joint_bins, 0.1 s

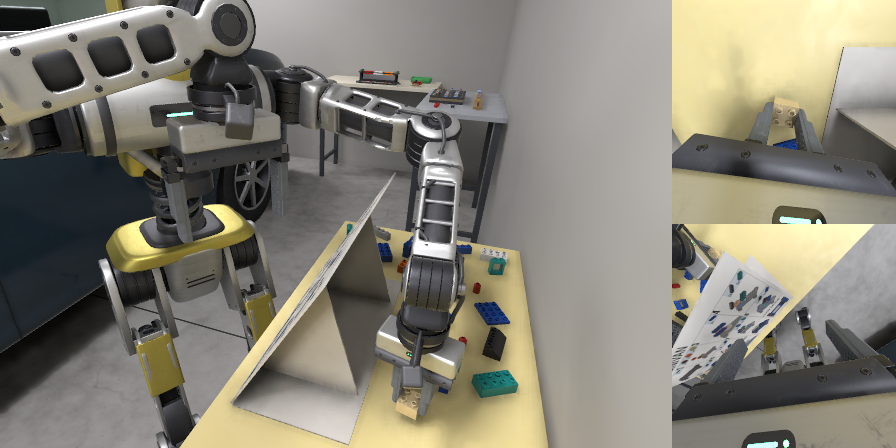R joints 100 22 -75 110 -75 104 -88, 340 -35 321, 0 0 -100, 0 -100 0, 110. L joints 82 27 -108 76 88 -67 -17, 504 144 38, 0 0 -100, -93 -36 0, 30. Torso joints 409. Base. Camera 751 -198 532, -71 54 -45, 60 80 3

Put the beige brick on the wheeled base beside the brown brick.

128 128 128 128 128 128 128 255 134 140 126 143 128 127 132 43 129 128 128 128
